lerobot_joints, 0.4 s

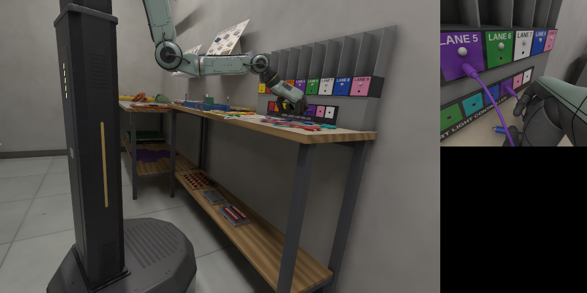R joints 41 8 89 -1 -50 45, 564 -375 880, 49 12 -86, 25 -97 1, 10, tips 22 35 129, 24 77 131, 8 53 90, -13 49 79. Torso joints 751. Base. Camera -310 -827 934, 69 69 -23, 72 -69 7
{"j1.pos": 41.4, "j2.pos": 7.6, "j3.pos": 88.8, "j4.pos": -0.7, "j5.pos": -49.7, "j6.pos": 44.6, "grip.pos": 9, "thumb_x.pos": 22.0, "thumb_y.pos": 35.5, "thumb_z.pos": 128.9, "index_x.pos": 23.5, "index_y.pos": 76.9, "index_z.pos": 130.7, "middle_x.pos": 8.1, "middle_y.pos": 52.7, "middle_z.pos": 89.7, "ring_x.pos": -13.3, "ring_y.pos": 48.6, "ring_z.pos": 79.4, "t1.pos": 751.3, "forward.pos": 0.0, "left.pos": 0.0, "turn_left.pos": 0.0}

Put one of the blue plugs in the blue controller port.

{"j1.pos": 41.0, "j2.pos": 8.3, "j3.pos": 82.5, "j4.pos": -0.5, "j5.pos": -44.6, "j6.pos": 44.4, "grip.pos": 9, "thumb_x.pos": 22.0, "thumb_y.pos": 35.8, "thumb_z.pos": 129.3, "index_x.pos": 23.2, "index_y.pos": 76.7, "index_z.pos": 130.7, "middle_x.pos": 8.1, "middle_y.pos": 52.9, "middle_z.pos": 90.0, "ring_x.pos": -13.3, "ring_y.pos": 48.6, "ring_z.pos": 79.5, "t1.pos": 751.3, "forward.pos": 0.0, "left.pos": 0.0, "turn_left.pos": 0.0}
